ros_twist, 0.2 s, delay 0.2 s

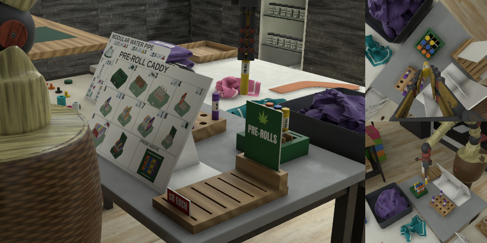R 683 179 284, -1 1 -100, -53 -85 0, 20. Base. Camera -61 -1024 598, 39 85 -35, 91 -42 0

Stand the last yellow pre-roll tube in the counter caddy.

twist: {linear: {x: 0.055, y: -0.142, z: -0.093}, angular: {x: 0.00, y: 0.00, z: 0.00}}
gripper: {position: 0.015}
cmd_vel: {linear: {x: 0.000, y: 0.000}, angular: {z: 0.00}}
